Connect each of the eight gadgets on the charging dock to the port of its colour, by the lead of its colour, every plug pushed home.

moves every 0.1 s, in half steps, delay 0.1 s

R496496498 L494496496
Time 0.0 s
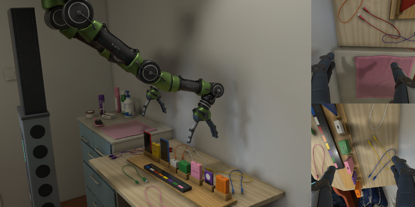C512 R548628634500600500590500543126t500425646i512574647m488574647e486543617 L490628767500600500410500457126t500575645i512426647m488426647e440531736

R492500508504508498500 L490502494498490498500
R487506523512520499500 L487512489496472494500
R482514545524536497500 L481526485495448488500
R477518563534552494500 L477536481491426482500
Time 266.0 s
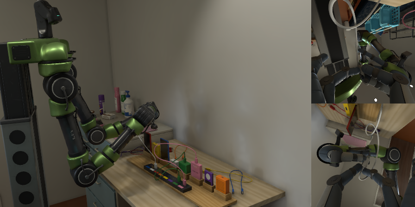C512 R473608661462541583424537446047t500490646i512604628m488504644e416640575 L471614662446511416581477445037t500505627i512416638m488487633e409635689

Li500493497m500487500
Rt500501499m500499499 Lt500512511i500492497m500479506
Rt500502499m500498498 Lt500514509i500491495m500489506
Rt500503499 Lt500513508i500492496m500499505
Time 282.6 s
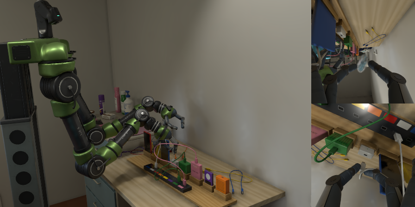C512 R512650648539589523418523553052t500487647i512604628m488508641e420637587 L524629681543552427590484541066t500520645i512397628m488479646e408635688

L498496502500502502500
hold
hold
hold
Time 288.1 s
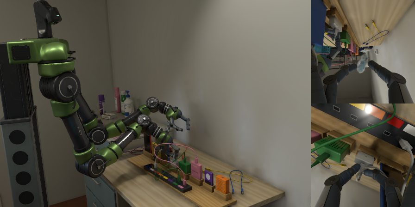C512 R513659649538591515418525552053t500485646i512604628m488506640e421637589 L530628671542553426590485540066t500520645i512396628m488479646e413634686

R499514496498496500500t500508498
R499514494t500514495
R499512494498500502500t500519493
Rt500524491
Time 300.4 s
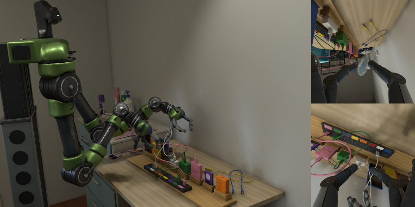C512 R489637634540590520420524555066t500479646i512604628m488521646e409640576 L535629667542558430590478537066t500520645i512396628m488479646e417632684

L526508465532508484500
L518512466534508484500
L515516467536508484500
L516520473537508481500
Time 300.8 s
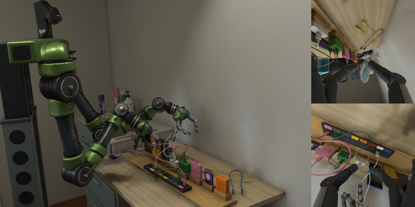C512 R489637634540590520420524555066t500479646i512604628m488521646e409640576 L540631662544566439590464527066t500520645i512396628m488479646e419631681

L524524488533504480500
L533526504527500481500
L537526516523498482500
L538524520521498482500
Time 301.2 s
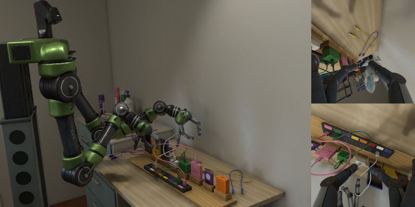C512 R489637634540590520420524555066t500479646i512604628m488521646e409640576 L545635660551571451585451517066t500520645i512396627m488479646e420631679

L534522518518498485500
L527518516514498487500
L518510509510498490500
hold
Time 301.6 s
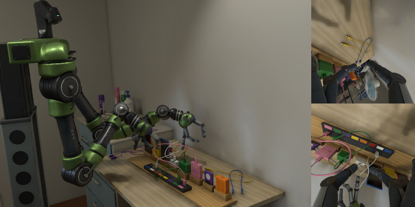C512 R489637634540590520420524555066t500479646i512604628m488521646e409640576 L551639663557571459581443512067t500520645i512394625m488479646e421631679

hold
hold
hold
hold
hold
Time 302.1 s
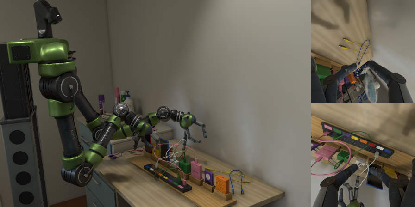C512 R489637634540590520420524555066t500479646i512604628m488521646e409640576 L551639664558571461580441512068t500520645i512393624m488479646e421631679

hold
hold
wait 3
L500488502
L501476506
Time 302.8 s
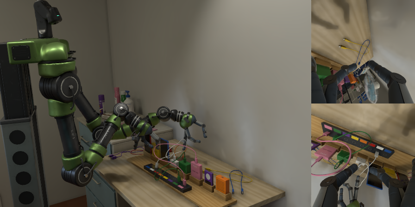C512 R489637634540590520420524555066t500479646i512604628m488521646e409640576 L551639664558571461580441512068t500520645i512393624m488479646e421631679

L502468510
L502466510
L502466510
L504464510
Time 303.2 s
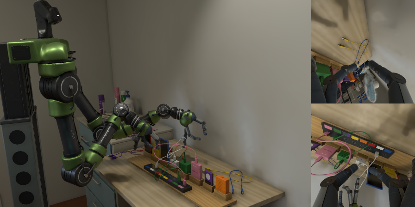C512 R489637634540590520420524555066t500479646i512604628m488521646e409640576 L552635665558571461580441512068t500520645i512392624m488479646e422630680

L504464510
L504464510500502500500
L502464510
L502466510
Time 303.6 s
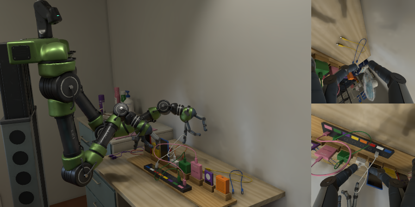C512 R489637634540590520420524555066t500479646i512604628m488521646e409640576 L552630667558571461580441512068t500520645i512392624m488479646e425629681

L501474508
hold
hold
hold
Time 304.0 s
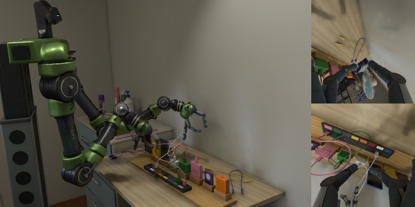C512 R489637634540590520420524555066t500479646i512604628m488521646e409640576 L553626668558571460580441512068t500520645i512392624m488479646e426628681

hold
hold
hold
hold
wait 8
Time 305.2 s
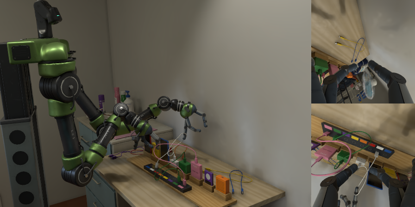C512 R489637634540590520420524555066t500479646i512604628m488521646e409640576 L553626668558571460580441512068t500520645i512392624m488479646e426628681

hold
hold
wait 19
L495504495502506502500
L492510487503514506500
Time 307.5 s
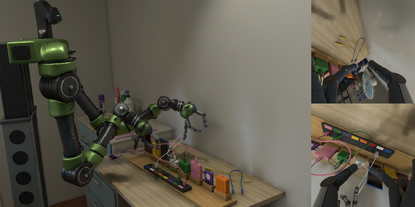C512 R489637634540590520420524555066t500479646i512604628m488521646e409640576 L553626668558571460580441511068t500520645i512393625m488479646e426628681

L488518478506526511500
L486522468509538515500
L483528460512548520500
L480530455512556522500
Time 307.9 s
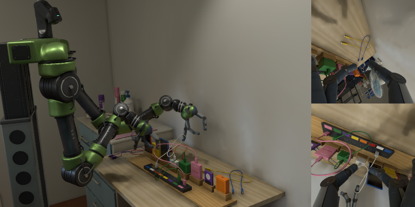C512 R489637634540590520420524555066t500479646i512604628m488521646e409640576 L551631663544577454585448493066t500520645i512396628m488479646e430625682

L477528451515562526500
L473526452515566528500
L472522456515566528500
L469520461515564526500
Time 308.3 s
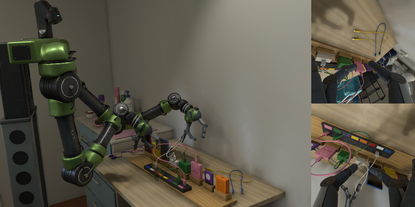C512 R489638634540590520420524555066t500479646i512604628m488521646e409640576 L546636655513586451583464457066t500520645i512396628m488479646e441617682

L468516467512558524500
L469514473512550520500
L475510482509538517500
R498498500 L481506487506526511500
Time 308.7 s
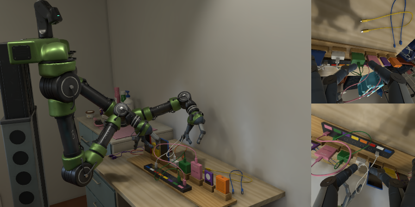C512 R489638634540590520420524555066t500479646i512604628m488521646e409640576 L541639650487589457569477431066t500520645i512396628m488479646e450607681

L489502494503514508500
hold
hold
hold
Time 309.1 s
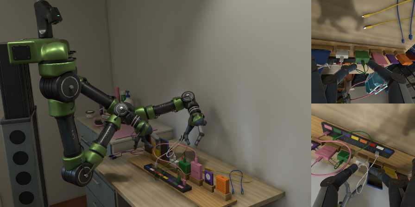C512 R489637634540590520420524555066t500479646i512604628m488521646e409640576 L539640649481590460565480427066t500520645i512396628m488479646e452605681

R494494501502500500500 L514476512495500495500
R489488504504498499500 L529450529487500486500
R475478508508498499500 L541418560471500471500
R464470512512496500500 L537400585456498455500
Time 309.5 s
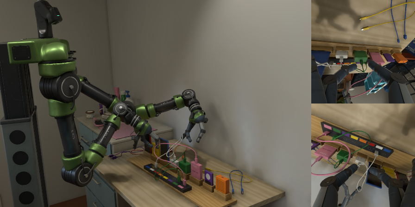C512 R488636634540589522419523555066t500479646i512604628m488521646e408640576 L544633653487588454563471428066t500520645i512396628m488479646e454602684

R452466516514496500500 L523388597443496439500
R445466520514494502500 L504384595435490428500
R442472518514494502500 L479390577430484425500
R442480514513494504500 L457398558426476426500
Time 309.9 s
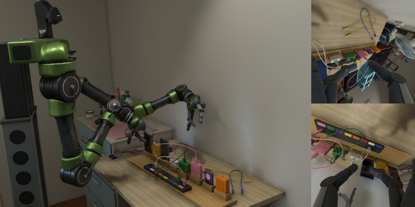C512 R479630638539587531418518554066t500479646i512604628m488521646e407640575 L547613668520564426546427449066t500520645i512396628m488479646e446610696

R445492510511494506500 L433414532424468434500
R451502509509494507500 L415432511420462449500
R458512503505496507500 L401454489422458469500
R465520500503498506500 L393474478423456487500
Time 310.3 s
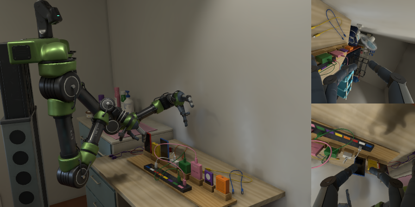C512 R471630640535586537416512552066t500479646i512604628m488521646e404641572 L535600672552517416523403495066t500520645i512396628m488479646e423628692

R473526497501502504500 L387494471428456506500
R481532493501504504500 L386510473431458522500
R488536490500504502500 L385524481436458538500
R496538487500506502500 L387534493439458547500
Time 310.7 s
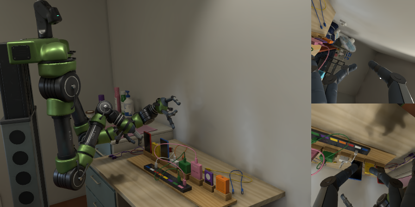C512 R467635639534587536416510554066t500479646i512604628m488521646e402641567 L517599668572491431527412540066t500520645i512396628m488479646e390640680

R502538486500508500500 L388544509443456557500
R505536485500508498500 L388550524446458564500
R510538486499508496500 L392556543449456568500
R514536487499508494500 L395558559449454568500
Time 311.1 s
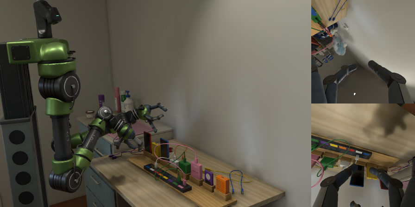C512 R468642637536587535419511557066t500479646i512604628m488521646e399640562 L499608672589501454539443573066t500520645i512396628m488479646e359639675

R518536489499510494500 L399572562449458570500
R521536492501508492500 L404588555446464574500
R522538498501508492500 L413606539442472577500
R525540506499506492500 L423620524438478578500
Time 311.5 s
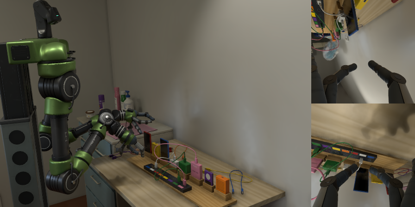C512 R471647635540585533422513561066t500479646i512604628m488521646e398640560 L484620682592524469536480591066t500520645i512396628m488479646e345634673

R527544516497502492500 L440630502432488577500
R528548523497500492500 L456632483427498572500
R530552533495498493500 L482620469425508560500
R531552539495496493500 L504598463429516545500
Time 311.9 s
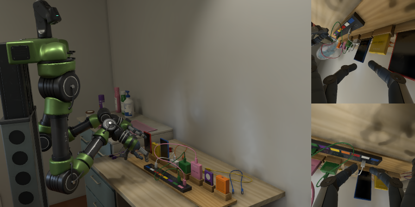C512 R477656639545584530423519562066t500479646i512604628m488521646e399640561 L473645681576548456526539588066t500520645i512396628m488479646e346634669

R531544539495494495500 L515566471442516528500
R528534532 L517540483460512515500
R518520521 L511518492479506506500
hold
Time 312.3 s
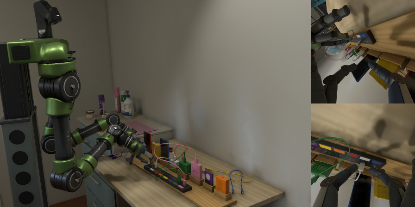C512 R482663645546584530422522559066t500479646i512604628m488521646e401640566 L476655676566542438526565572066t500520645i512396628m488479646e355637668

R500500502500500500500
hold
hold
hold
R511504506500500502500
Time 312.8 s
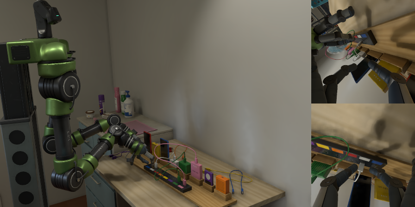C512 R482663645546584529422522559066t500479646i512604628m488521646e401641566 L476655676566542437526565571066t500520645i512396628m488479646e356637668

R522508512501500504500
R529510515
R529512515499500504500
R525510514
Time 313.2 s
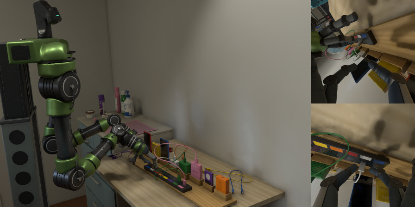C512 R486665647544585530422520559066t500479646i512604628m488521646e404641570 L476655676566542437526565571066t500520645i512396628m488479646e356637668

R520510513
R512506508
hold
R500500500
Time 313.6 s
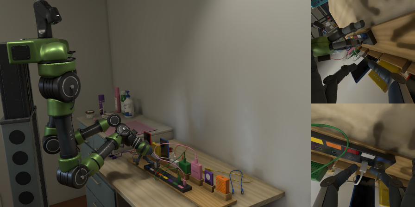C512 R489667649543585529422520559066t500479646i512604628m488521646e405641573 L476655676566542437526565571066t500520645i512396628m488479646e356637668

hold
hold
Rt500507499m500482496
Rt500507500m500477491
Rm500478490
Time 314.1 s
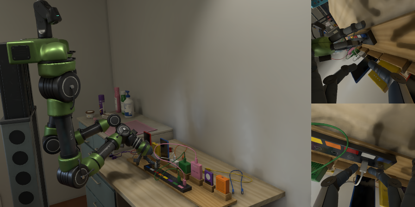C512 R489667649543585529422520559057t500483646i512604628m488511644e405641573 L476655676566542437526565571066t500520645i512396628m488479646e356637668

Rt500504500m500479488
Rt500508499m500479488
Rt500512497m500480488
Rt500516494m500480487
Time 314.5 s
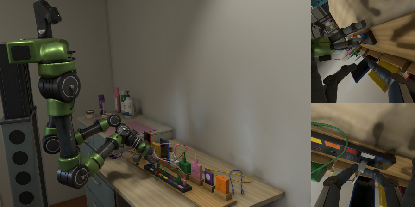C512 R489667650543585529422520559057t500481647i512604628m488507642e405641573 L476655676566542437526565571066t500520645i512396628m488479646e356637668

Rt500520492
Rt500522489
R500498498
hold
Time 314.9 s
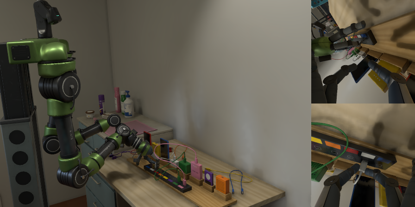C512 R489667649543585529422520559054t500486645i512604628m488510643e405641573 L476655676566542437526565571066t500520645i512396628m488479646e356637668

hold
R496508499501496492500
R492518501501496484500
R490522500499502484500
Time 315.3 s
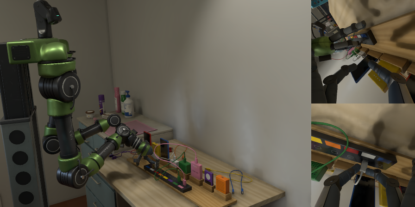C512 R489667650546583530422523558054t500486645i512604628m488510643e404641571 L476655676566542437526565571066t500520645i512396628m488479646e356637668

R490522500498510490500t500500501
R496518499500506498500t500500502
R500516498498498500500
Rt500508500
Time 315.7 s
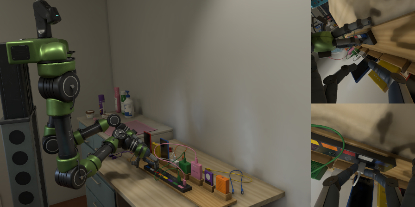C512 R488669650551581529425526560057t500480647i512604628m488506640e404641571 L476655676566542437526565571066t500520645i512396628m488479646e356637668

R503510493t500514497
R503504493500502502500t500520493
R503498493
R503496493
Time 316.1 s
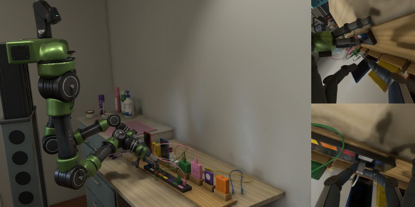C512 R488669650550581530424526560056t500482648i512604628m488506640e404641571 L476655676566542437526565571066t500520645i512396628m488479646e356637668

Rt500508495
Rt500510493
Rt500512492
Rt500516490
